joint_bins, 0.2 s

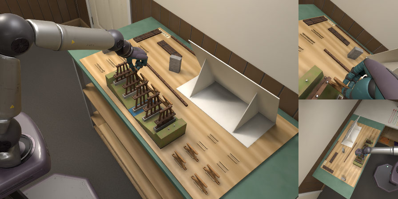R joints 9 26 19 94 -12 24 9, 622 83 151, -2 6 -100, 99 11 -1, 3, tips 15 37 125, 20 56 125, 4 54 123, -10 40 66, -21 39 59. Torso joints 600. Base. Camera 193 -633 861, 39 55 -74, 82 -58 0

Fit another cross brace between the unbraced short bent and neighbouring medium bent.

128 127 128 128 128 129 128 25 129 124 128 127 133 128 128 132 128 128 128 128 128 128 128 128 128 128 128
